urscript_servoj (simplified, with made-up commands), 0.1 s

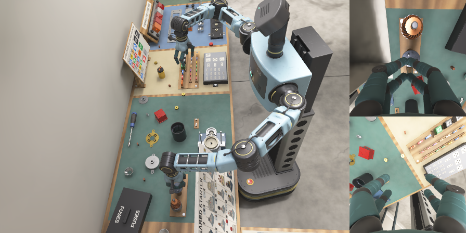R joints 85 78 -67 119 -83 106 -3, 396 -327 1081, 1 0 -100, -72 -70 0, 69, tips 19 -43 131, 19 43 131, -19 43 131, -19 -43 131. L joints 90 39 -105 61 -82 76 7, 588 299 916, -1 -1 -100, 97 -25 0, 0, tips 18 5 131, 19 -8 131, -19 -8 131, -19 5 131. Torso joints 724. Base. Camera 503 829 2124, 2 -60 -80, -97 18 -16
right: servoj([1.4779, 1.3574, -1.1733, 2.0683, -1.4479, 1.8429, -0.0461])
right: rq_move(97)
right: set_thumb([0.019, -0.043, 0.131])
right: set_index([0.019, 0.043, 0.131])
right: set_middle([-0.019, 0.043, 0.131])
right: set_ring([-0.019, -0.043, 0.131])
left: servoj([1.5702, 0.6733, -1.8405, 1.0710, -1.4291, 1.3334, 0.1274])
left: rq_move(255)
left: set_thumb([0.018, 0.005, 0.131])
left: set_index([0.019, -0.008, 0.131])
left: set_middle([-0.019, -0.008, 0.131])
left: set_ring([-0.019, 0.005, 0.131])
set_torso([0.724])
set_base([0.000, 0.000, 0.0000])

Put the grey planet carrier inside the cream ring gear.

right: set_middle([-0.019, 0.042, 0.131])
left: set_thumb([0.018, 0.001, 0.130])
left: set_index([0.019, -0.003, 0.129])
left: set_middle([-0.019, -0.003, 0.129])
left: set_ring([-0.019, -0.001, 0.128])
